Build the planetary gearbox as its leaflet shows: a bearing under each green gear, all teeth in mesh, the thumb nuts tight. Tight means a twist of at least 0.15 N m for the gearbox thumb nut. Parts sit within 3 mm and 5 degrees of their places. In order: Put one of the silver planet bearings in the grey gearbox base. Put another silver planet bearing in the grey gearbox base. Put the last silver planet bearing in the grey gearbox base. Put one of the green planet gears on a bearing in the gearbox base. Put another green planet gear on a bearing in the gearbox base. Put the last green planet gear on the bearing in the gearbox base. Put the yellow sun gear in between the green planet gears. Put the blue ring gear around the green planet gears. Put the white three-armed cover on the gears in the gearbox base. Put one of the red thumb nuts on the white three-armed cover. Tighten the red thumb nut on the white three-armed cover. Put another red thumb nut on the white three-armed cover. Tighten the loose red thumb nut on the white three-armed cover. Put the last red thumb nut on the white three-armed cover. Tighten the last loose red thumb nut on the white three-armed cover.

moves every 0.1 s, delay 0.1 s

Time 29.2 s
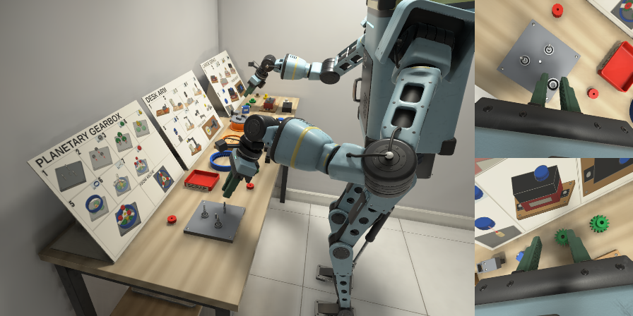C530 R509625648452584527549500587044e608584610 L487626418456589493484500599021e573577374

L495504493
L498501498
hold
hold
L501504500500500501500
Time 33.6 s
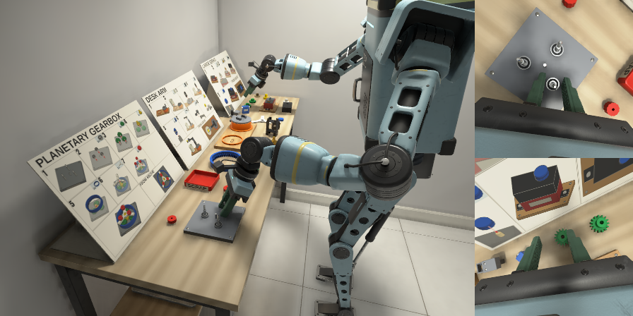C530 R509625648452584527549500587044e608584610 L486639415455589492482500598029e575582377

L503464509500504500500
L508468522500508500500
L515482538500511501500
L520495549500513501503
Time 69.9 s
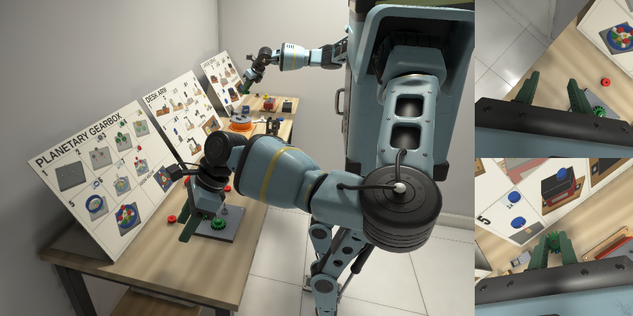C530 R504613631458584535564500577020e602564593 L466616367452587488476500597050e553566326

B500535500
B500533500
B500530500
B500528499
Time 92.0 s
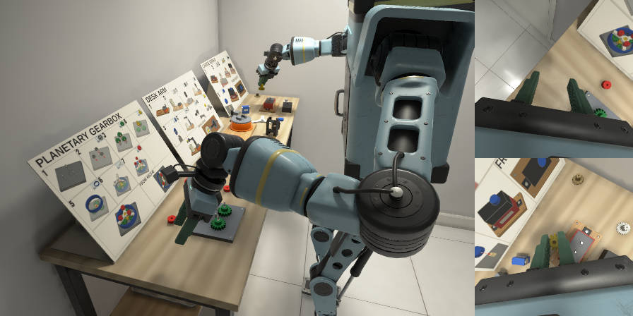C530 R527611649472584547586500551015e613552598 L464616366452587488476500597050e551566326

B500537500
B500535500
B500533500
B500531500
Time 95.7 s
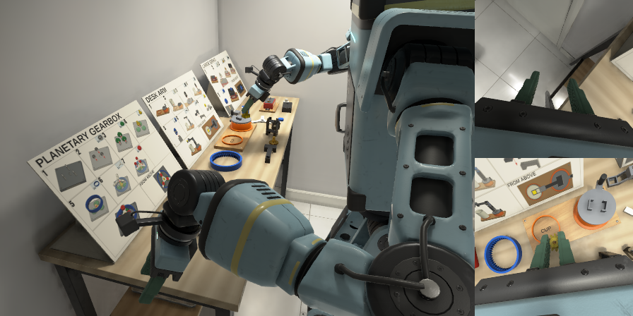C530 R502607535450584521539500592015e598563560 L456616334452587488476500597050e543566292

R489502445500488500500
R489501446500488500500
R489500445500488500500
R490500446500488500500
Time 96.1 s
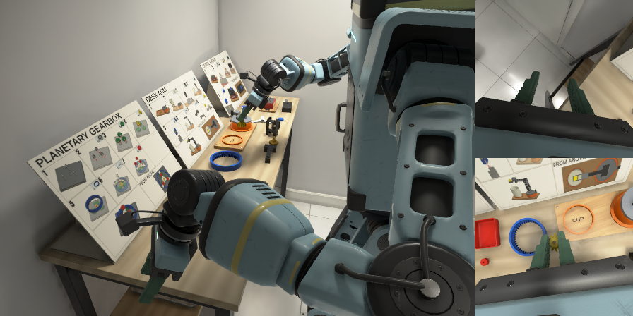C530 R498608512447584512522500598015e586573553 L456616334452587488476500597050e543566292

R490500445500488500500
R490500445499488501500
R489500445499488501500
R490500445500488500500e468509473
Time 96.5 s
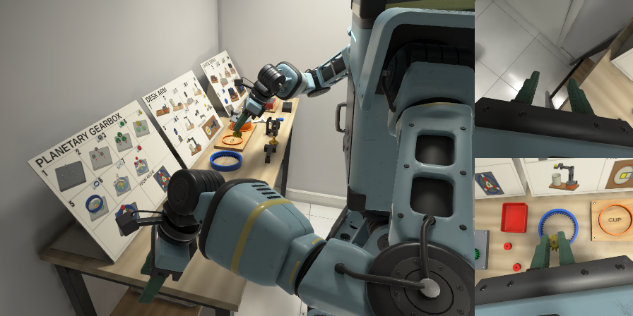C530 R494608488446584502504500600015e573581542 L456616334452587488476500597050e543566292

R490500446500488500500
R490500446500488500500
R490500445500488500500
R490500446500488500500
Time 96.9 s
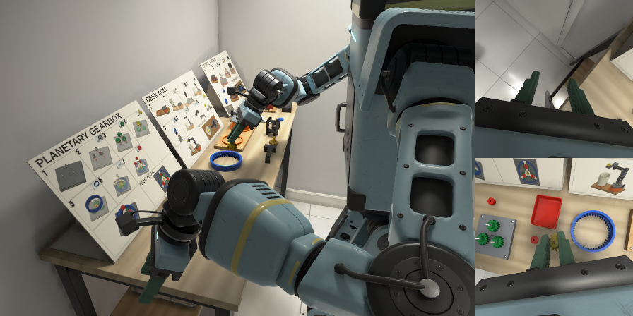C530 R489608464446584492486500599015e560584529 L456616334452587488476500597050e543566292

R490500446500488500500
R491500445499488501500
R491500445499488501500
R491500446500488500500
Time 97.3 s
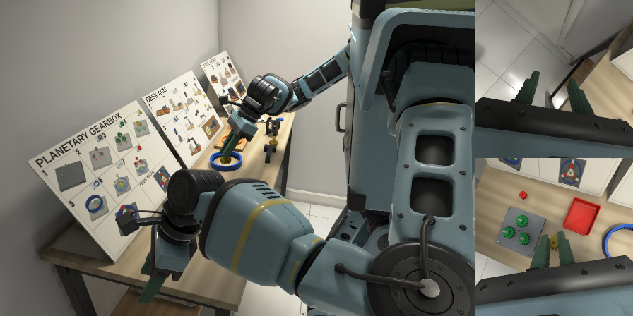C530 R485608441448584483469500595015e549585514 L456616334452587488476500597050e543566292

R491500448500488500500
R492502452500488500500
R494510464499490500500
R496517476499491501500
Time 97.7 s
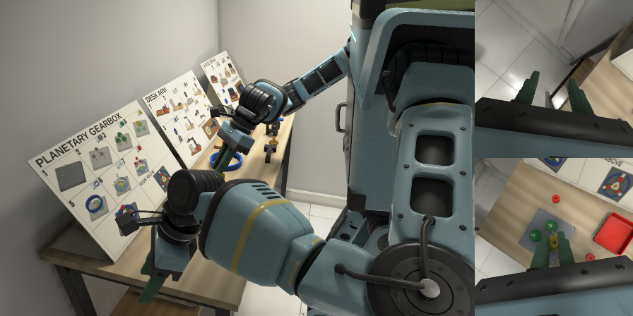C530 R481609418452584474452500588015e541583498 L456616334452587488476500597050e543566292

R498522486500493501500
R499524491500494500500
R499526494500494500500
R500527495500494500500
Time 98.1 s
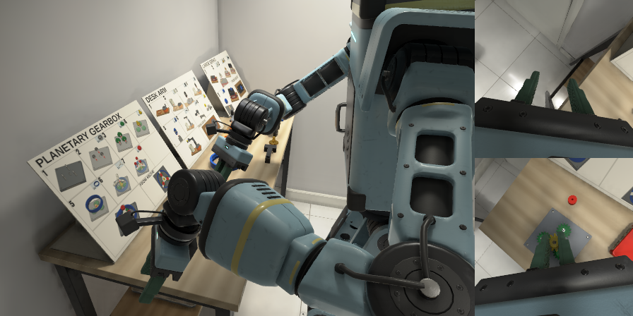C530 R480617410455584469443500582015e541584494 L456616334452587488476500597050e543566292

R500523496500495500500
R500518497499496500500
R500511498
hold
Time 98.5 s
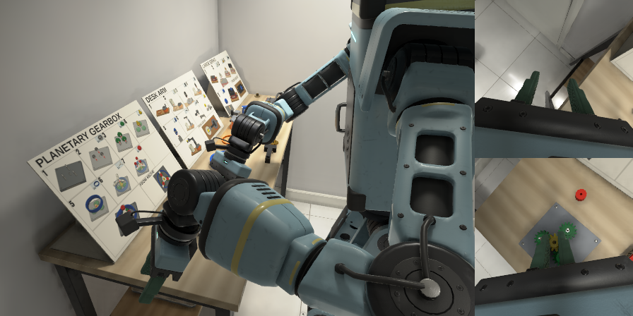C530 R480627408458584465437500577015e543586493 L456616334452587488476500597050e543566292

hold
hold
R500502501501500500500
R500505502
R500506501
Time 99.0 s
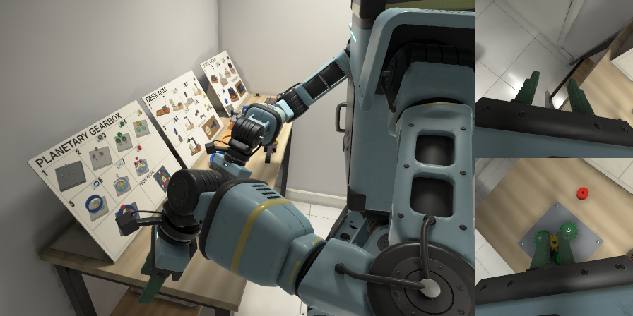C530 R480629408458584465436500577015e543587493 L456616334452587488476500597050e543566292

R500506500
hold
hold
hold
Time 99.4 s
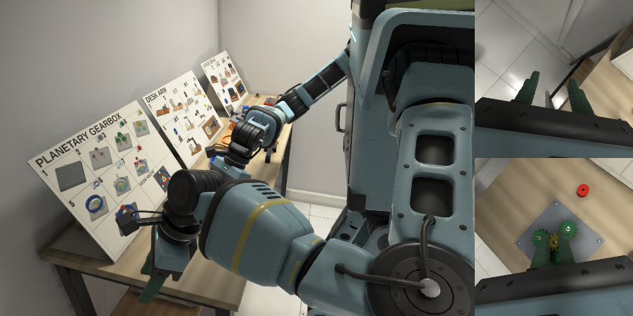C530 R480631409458584466436500577015e544587493 L456616334452587488476500597050e543566292

hold
R500501500500500499500
R499502500
R499502500
R500503500
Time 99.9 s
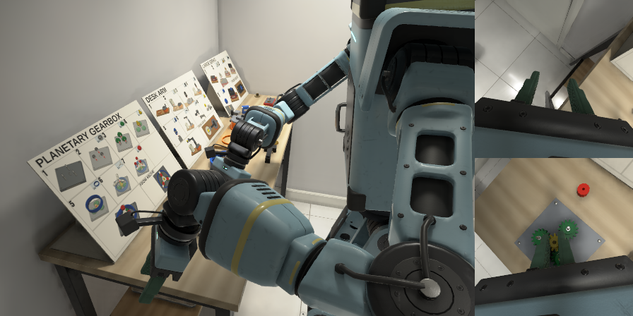C530 R480631409459584466436500577015e544587493 L456616334452587488476500597050e543566292

R500504500
R500504500
R500504500
R500505500
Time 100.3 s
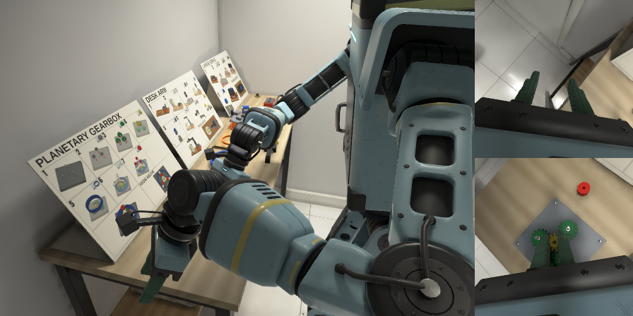C530 R480633409459584466436500577015e544588492 L456616334452587488476500597050e543566292

R500505500
R500505500
R500505500
R500504500
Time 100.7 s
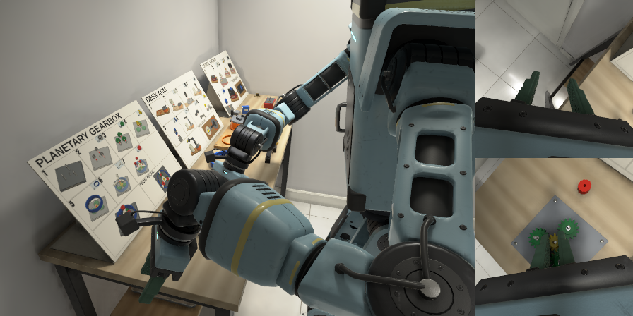C530 R480635409459584466436500577015e544588492 L456616334452587488476500597050e543566292

hold
hold
R500500500
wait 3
R500500500500500500514
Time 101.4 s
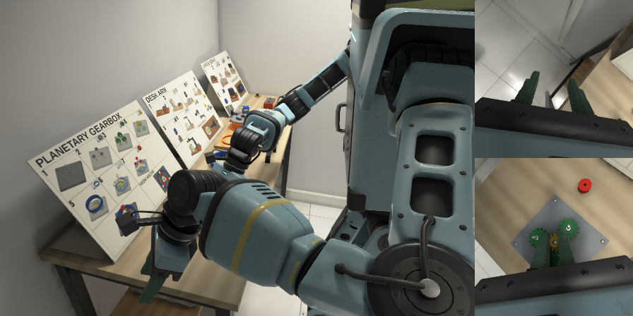C530 R480635409459584466436500577015e544588492 L456616334452587488476500597050e543566292

R500500500500500500508
hold
hold
R500497500
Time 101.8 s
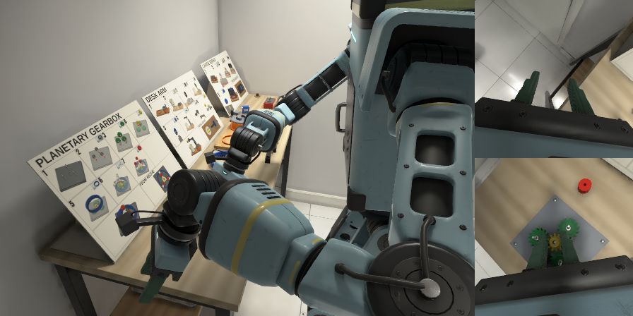C530 R480635409459584466436500577023e544588492 L456616334452587488476500597050e543566292

R500489500
R500477503500502500500
R501464509500506500500
R502461519500510499503
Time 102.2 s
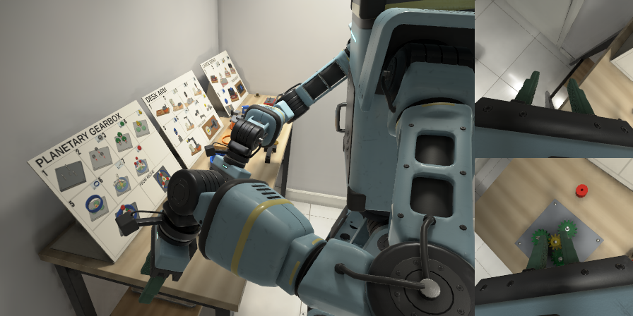C530 R480628409458584467438500579023e544587493 L456616334452587488476500597050e543566292

R503472536500512499500
R504485550500513499500
R505495556501513499500
R505499557501512499503
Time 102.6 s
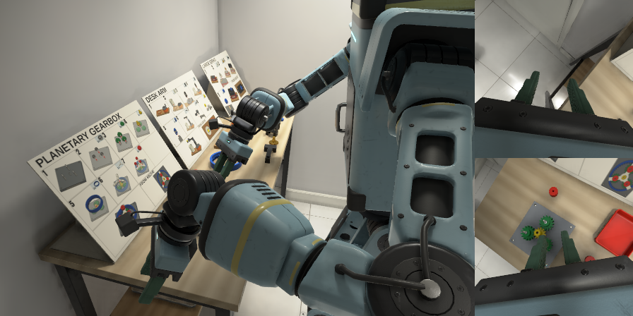C530 R481617426453585474453501588026e545586503 L456616334452587488476500597050e543566292

R505501557500512499500
R505502557500512499500
R505501557500512499500
R506501557500512499503
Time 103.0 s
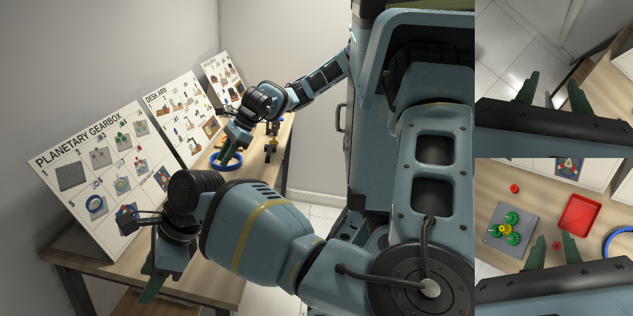C530 R483617450450585483469501595029e553586519 L456616334452587488476500597050e543566292

R506501557501512499500
R505501557501512499500
R505501557500513499500
R506501557500513499504
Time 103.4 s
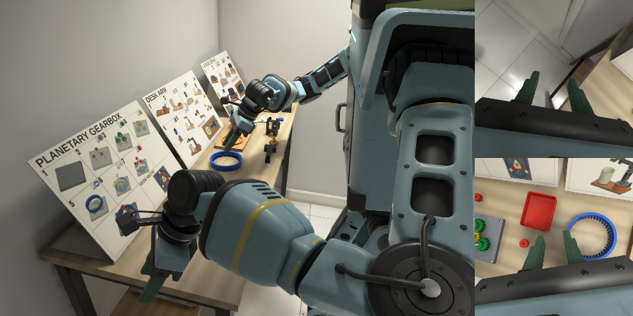C530 R486617475449586493487501599032e564584533 L456616334452587488476500597050e543566292

R506501556501512499500
R505506553501512499500
R505520545500513499500
R503528533500512500500
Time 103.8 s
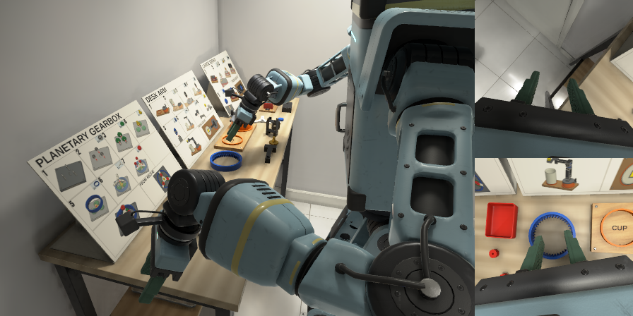C530 R488619499450586502506501600036e575580544 L456615334452587488476500597050e543566292

R502527519501508500500
R501519508501505500500
R500509502500502500500
hold
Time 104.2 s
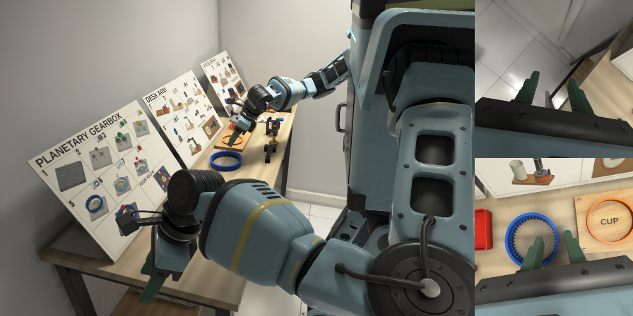C530 R489629506450586508517500599036e580582544 L456616334452587488476500597050e543566292

R500500500
hold
R499503500500500500488
R497509502
R495515503500501500482
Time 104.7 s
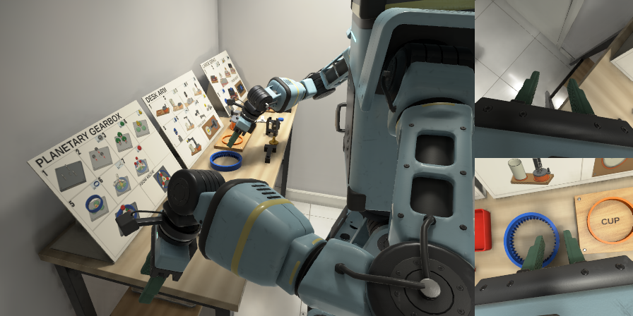C530 R488630506450587508517500599026e580582544 L456615334452587488476500597050e543566292

R495517503e497502497
R497516502
R499513501
R500511500
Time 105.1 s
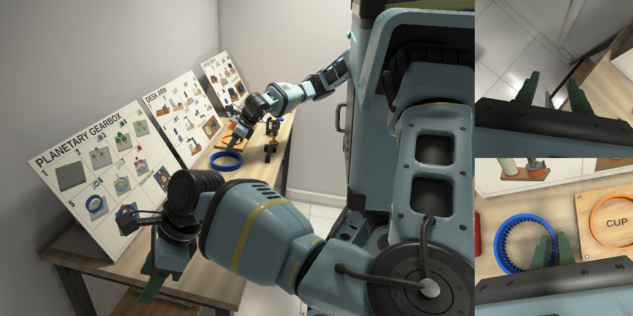C530 R487637507451587508517500598016e579583543 L456616334452587488476500597050e543566292

hold
hold
R500500499500500500484
hold
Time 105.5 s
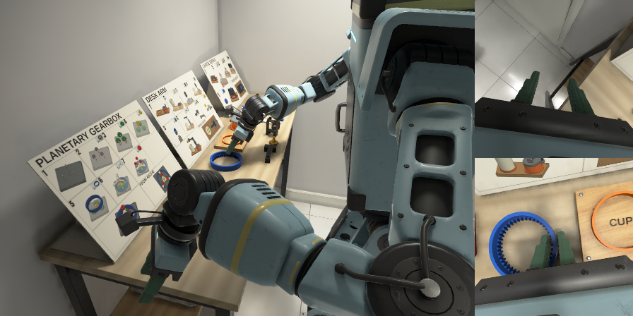C530 R487639507450586509517500598016e579584542 L456616334452587488476500597050e543566292

hold
hold
hold
hold
R500491500
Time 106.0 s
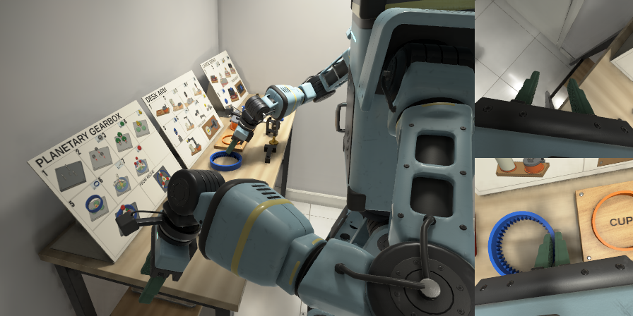C530 R487639507451586509517500598006e579584542 L456616334452587488476500597050e543566292

R500479500500499500500
R499464499500498500500
R499454496500496499500
R499449492500494499500
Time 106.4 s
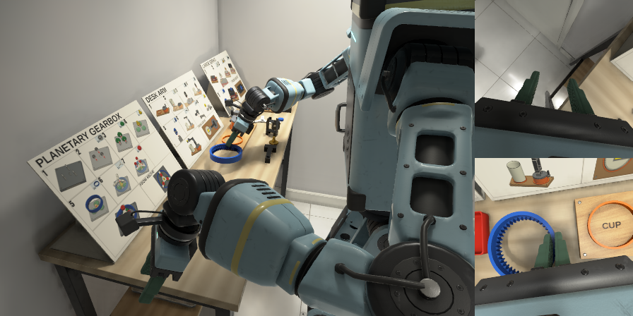C530 R487628507450586508515500599006e579582544 L456615334452587488476500597050e543566292

R498450486500492500500
R496464471500492500500
R493481455500492500500
R492493446500492500500
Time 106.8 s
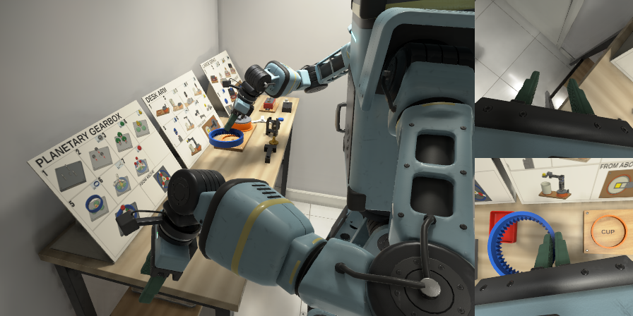C530 R486611497450587502504500600006e573577545 L456615334452587488476500597050e543566292

R491497445500493500500
R492499444500493500500
R492500445500492500500
R492500445500492500500
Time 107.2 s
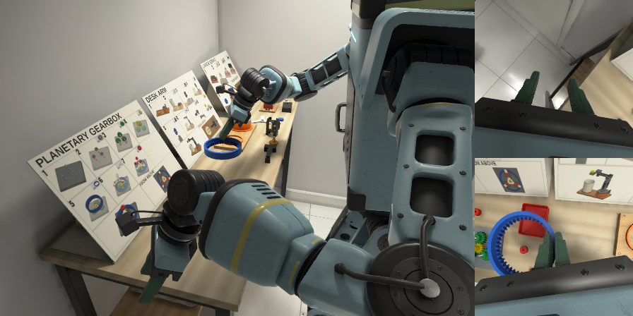C530 R482610473450587497493500600006e560581533 L456616334452587488476500597050e543566292

R492500445500493501500
R492500444500493501500
R493500444499493500500
R493499446499493500500
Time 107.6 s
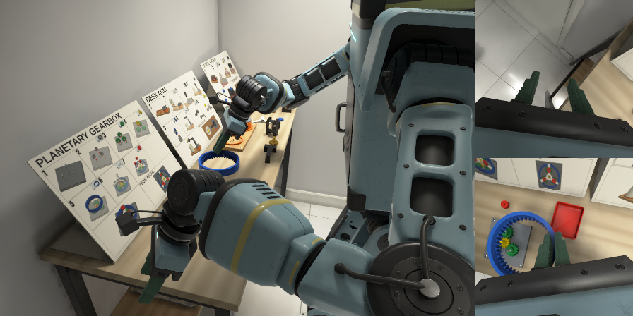C530 R479610449451587492482499598006e549583517 L456616334452587488476500597050e543566292

R493501448500492500500
R494506458500493500500
R496513470500494500500
R498521482499495500500
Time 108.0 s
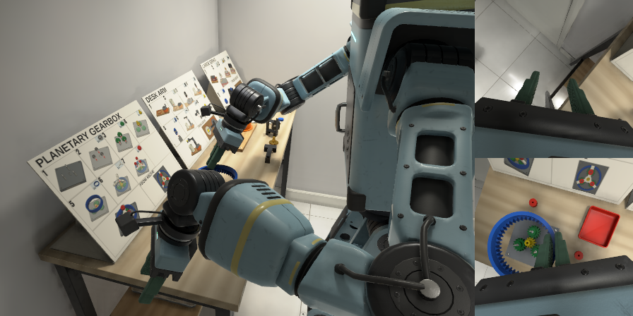C530 R476612429453587487472499596006e541582501 L456616334452587488476500597050e543566292

R499524489499496501500
R500526493500496501500
R500526494500496500500
R500524495500497500500
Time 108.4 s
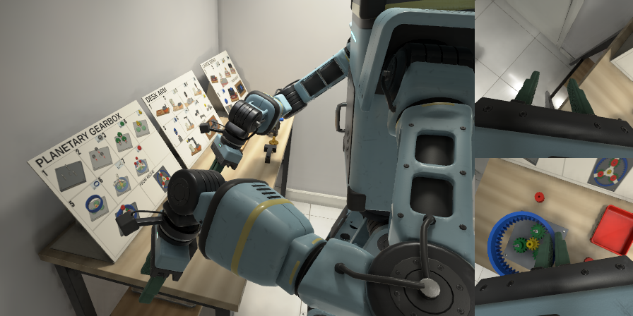C530 R476622424453587484466499594006e542585498 L456616334452587488476500597050e543566292

R499519497499498500500
R500511499
R501504500500499500500
hold
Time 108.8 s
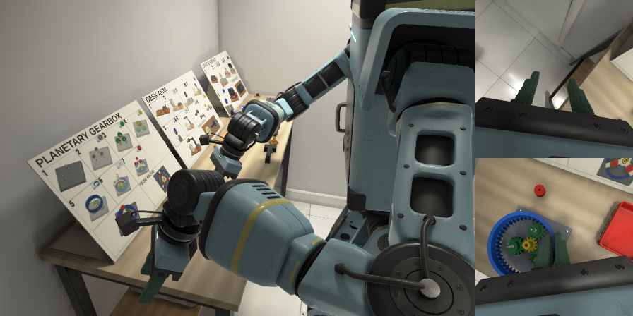C530 R476629423454587482464500593006e544587497 L456616334452587488476500597050e543566292

hold
R499503500500501500500
R498506500501502500500
R499508499e498498498
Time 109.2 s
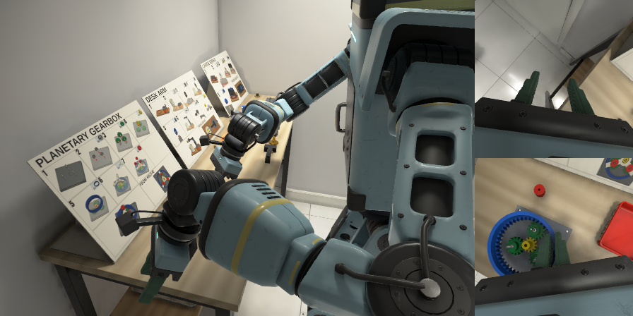C530 R475630423453587483464499593006e544587496 L456616334452587488476500597050e543566292

R500508500e497496501
R500506501e498497502
hold
hold
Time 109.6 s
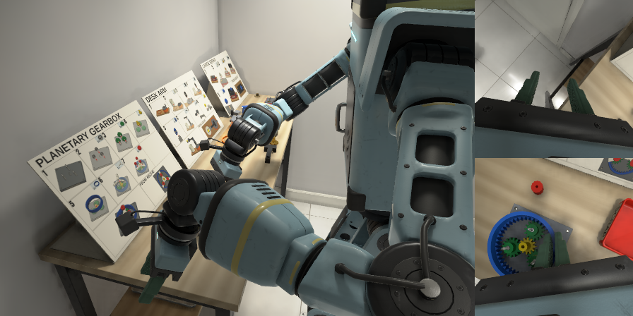C530 R475633423453587484465499594006e543586496 L456616334452587488476500597050e543566292

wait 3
R499501500
R499502500
R500503500
R501504500
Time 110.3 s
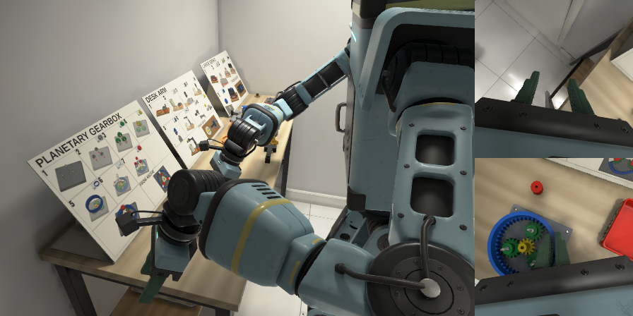C530 R475633423453587483465499594006e543586496 L456616334452587488476500597050e543566292

R500504500
R500504500
R500503499
R500503499500500501500
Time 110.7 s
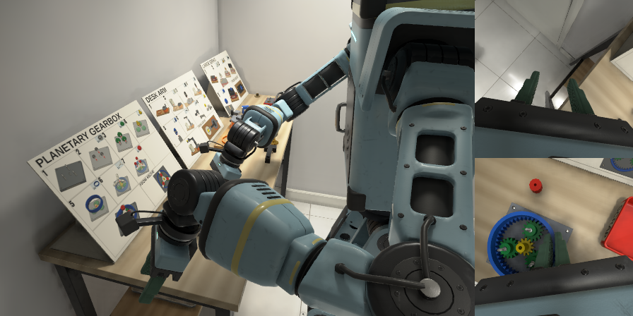C530 R475635423453587484465499594006e544586496 L456616334452587488476500597050e543566292

R500504500
R501504500
R500503500
hold
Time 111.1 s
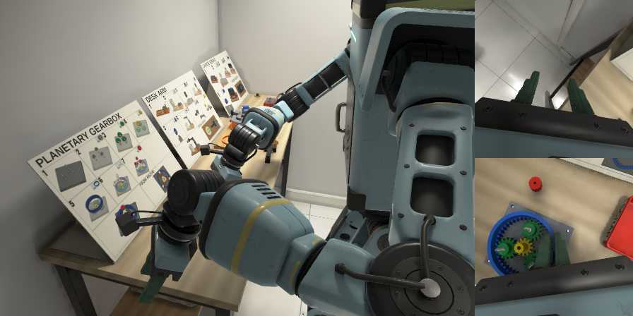C530 R475637423452586484465498594006e544587496 L456616334452587488476500597050e543566292

hold
R500501500500500500515
R500501500500500500507
hold
hold
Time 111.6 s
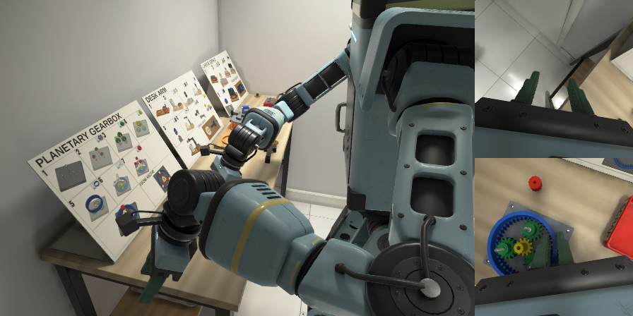C530 R475637423453587484465498594013e544587495 L456616334452587488476500597050e543566292

R500498500
R500491500
R500481501
R501468504500502500504
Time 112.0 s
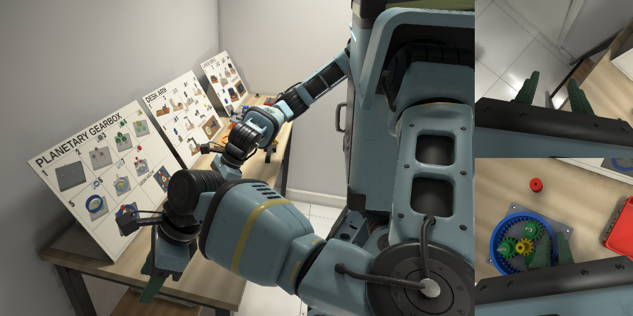C530 R475634423452586484465498594013e544587496 L456616334452587488476500597050e543566292

R503460510500505499503
R507463523500507499500
R512474536500508499505
R515487546500508499500
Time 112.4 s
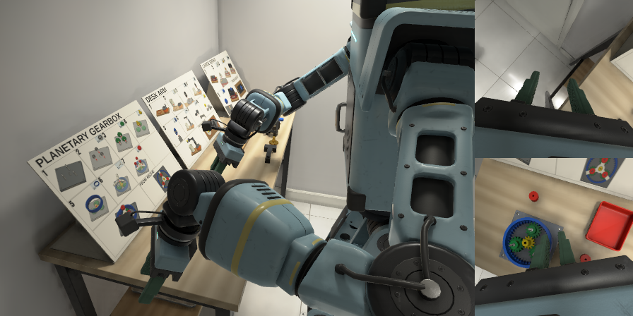C530 R477619430452587487472499596016e542583501 L456616334452587488476500597050e543566292

R517496550500508499503
R518501552500508499500
R518501552500508500500
R518501551500508500500
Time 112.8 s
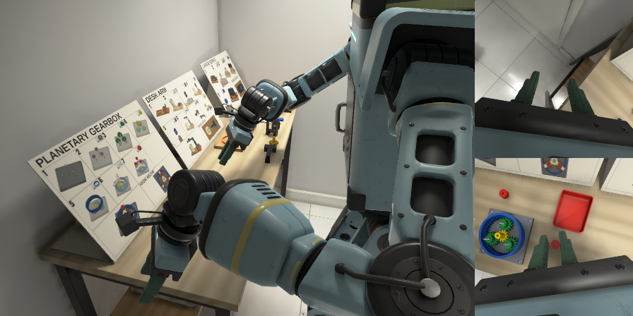C530 R484617451451587492483499599020e550584517 L456616334452587488476500597050e543566292

R518501551500508499503
R518501551500508499500
R518501551500507499500
R518500551500507499500
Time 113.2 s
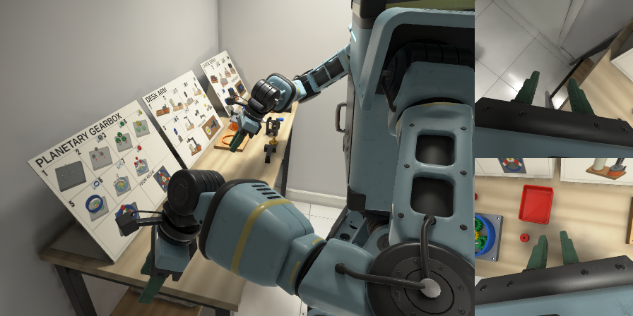C530 R492617473451587498495499600023e563583533 L456616334452587488476500597050e543566292

R518500551500508499504
R517501551500508499500
R517501550500508499500
R518501551500508500500
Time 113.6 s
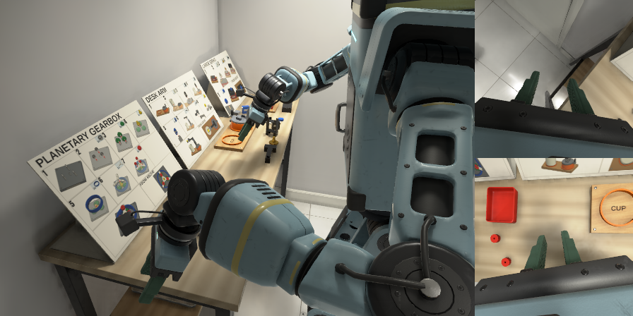C530 R499617496452588503506500600027e577577547 L456616334452587488476500597050e543566292

R518501551500508500503e536473525
R518500551500508499500
R518500551499508499500
R518501551499507499500
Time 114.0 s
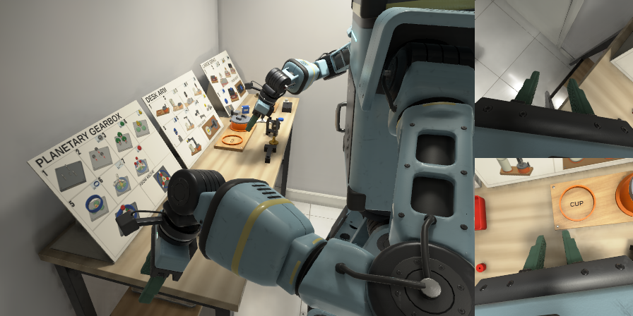C530 R507617518453588509518500598030e593566558 L456615334452587488476500597050e543566292

R519501551500507499503
R518501551500508499500
R518500551500508500500
R518500551500508500500
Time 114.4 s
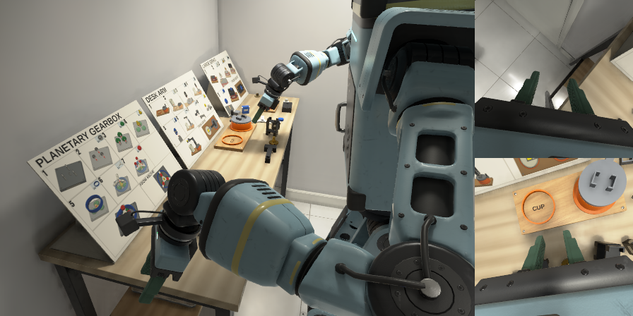C530 R515617540455588513529500596033e606553563 L456616334452587488476500597050e543566292

R518500551500508499504
R518501551500508499500
R519501551500507499500
R519500552500508500500
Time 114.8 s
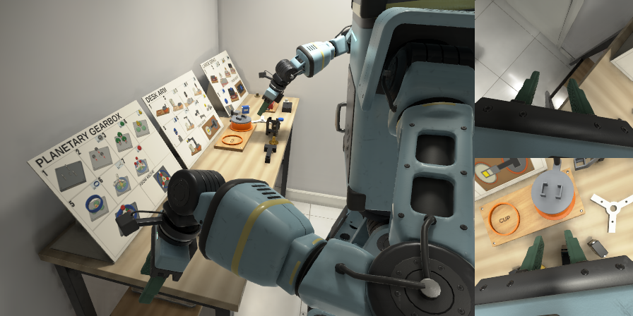C530 R522617562458589518540500592037e615541565 L456616334452587488476500597050e543566292

R519501551500508500503
R518504550500508499500
R517509547500509499500
R514523536500508499500
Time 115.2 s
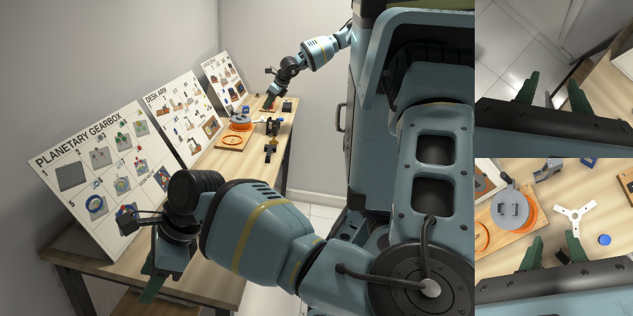C530 R530618584461589523550500586040e619533565 L456616334452587488476500597050e543566292

R509534524500507500500
R505532513500505500500
R503523506501504500500
R501511502
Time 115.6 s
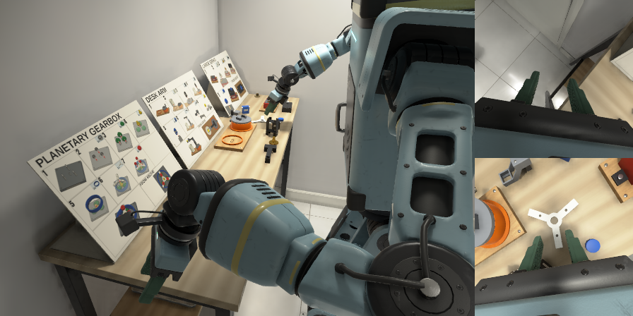C530 R534630593463589526558500581040e617539565 L456616334452587488476500597050e543566292

R500504500
hold
hold
R497507501500500500491
R495514503499500500485
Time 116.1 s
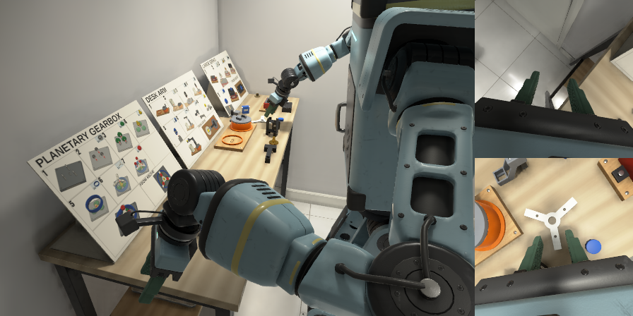C530 R534632593463589527559500581040e616541565 L456615334452587488476500597050e543566292

R495517503
R496516503
R498514502e494509499
R499512501e494506500
